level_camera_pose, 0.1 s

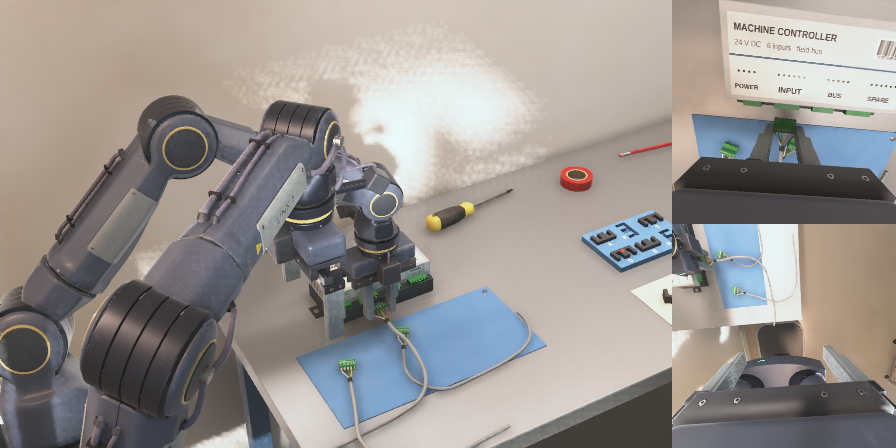R -62 725 860, 0 100 0, 44 0 -90, 110. L 24 999 1158, 1 100 -1, 89 0 46, 30. Camera 1892, -3 58 81, 100 5 0
R485681465500600500544500410110 L506750540501600499589500546030

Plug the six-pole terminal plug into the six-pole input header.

L505750541501600499589500546000
